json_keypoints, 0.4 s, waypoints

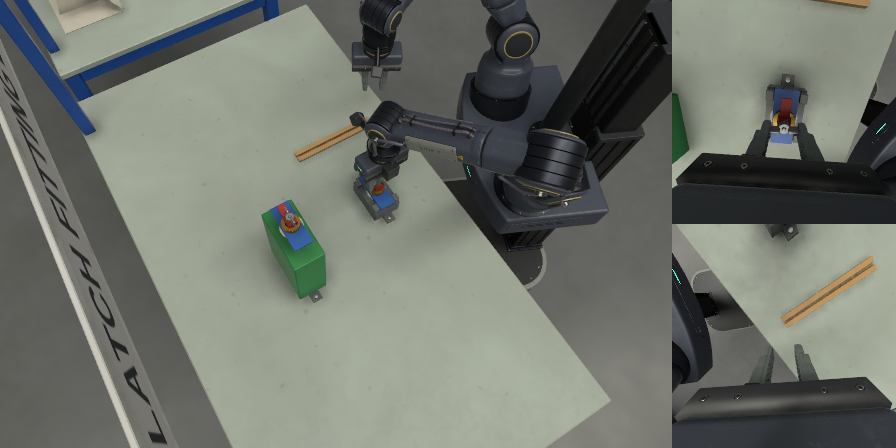R 421 -104 136, 0 0 -100, 100 -9 0, 29. L 442 136 93, 0 0 -100, -90 -44 0, 37. Base. Camera 611 711 1158, -5 -41 -91, -99 11 1
{"right": {"points": [421.4, -104.3, 256.1, 396.8, -101.9, 136.1, 445.8, -106.2, 136.1]}, "left": {"points": [442.0, 136.0, 213.0, 416.2, 123.1, 93.2, 467.2, 148.1, 92.9]}, "base": [0.0, 0.0, 0.000]}

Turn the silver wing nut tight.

{"right": {"points": [421.5, -104.4, 256.0, 396.8, -102.1, 136.1, 445.9, -106.4, 136.0]}, "left": {"points": [441.8, 135.5, 212.3, 420.5, 143.1, 92.3, 464.0, 128.8, 92.4]}}
